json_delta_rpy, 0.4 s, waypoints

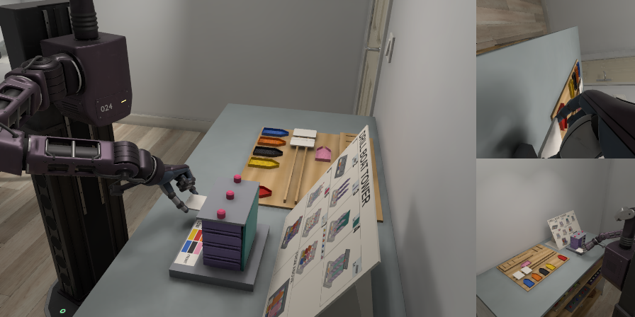R 467 -109 878, 58 22 -78, -33 95 2, 36, tips 13 6 105, 13 72 105, 5 38 53, -9 36 47, -18 35 42. Base. Camera 996 -731 1419, -47 74 -47, 84 54 1

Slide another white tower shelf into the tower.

{"arm": {"position": {"x": 25.6, "y": -60.4, "z": -7.8}, "rotation": {"roll": -0.2, "pitch": -0.6, "yaw": 0.0}, "grip": 0.25, "thumb": {"thumb_x": 0.5, "thumb_y": 12.5, "thumb_z": -0.8}, "index": {"index_x": 0.7, "index_y": -11.9, "index_z": -0.4}, "middle": {"middle_x": 0.0, "middle_y": 0.0, "middle_z": -0.1}, "ring": {"ring_x": -0.2, "ring_y": 0.2, "ring_z": -0.2}, "little": {"little_x": 0.4, "little_y": 0.0, "little_z": -0.1}}, "base": {"forward": -0.1, "left": 0.1, "turn_left": 0.0}}
